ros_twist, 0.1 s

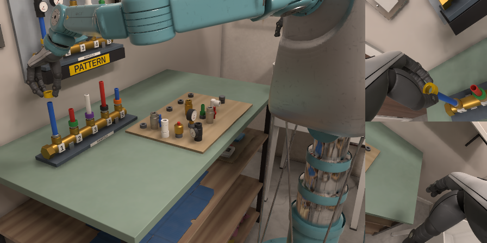R 378 -292 261, 0 0 -100, 100 0 0, 96, tips 15 -12 123, 21 106 124, 4 106 125. L 518 621 207, 0 0 -100, -82 -58 0, 21, tips 14 -29 125, 21 -64 125, 4 -65 125. Base. Camera -410 901 529, 70 -57 -42, -64 -77 -1

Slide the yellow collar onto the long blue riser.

right_twist: {linear: {x: 0.000, y: 0.000, z: 0.000}, angular: {x: 0.00, y: 0.00, z: 0.00}}
right_gripper: {position: 0.096}
right_thumb: {thumb_x: 0.000, thumb_y: 0.000, thumb_z: 0.000}
right_index: {index_x: 0.000, index_y: 0.000, index_z: 0.000}
right_middle: {middle_x: 0.000, middle_y: 0.000, middle_z: 0.000}
left_twist: {linear: {x: -0.002, y: 0.004, z: -0.001}, angular: {x: 0.00, y: 0.00, z: 0.00}}
left_gripper: {position: 0.006}
left_thumb: {thumb_x: 0.000, thumb_y: 0.000, thumb_z: 0.000}
left_index: {index_x: 0.000, index_y: 0.000, index_z: 0.000}
left_middle: {middle_x: 0.000, middle_y: 0.000, middle_z: 0.000}
cmd_vel: {linear: {x: 0.000, y: 0.000}, angular: {z: 0.00}}
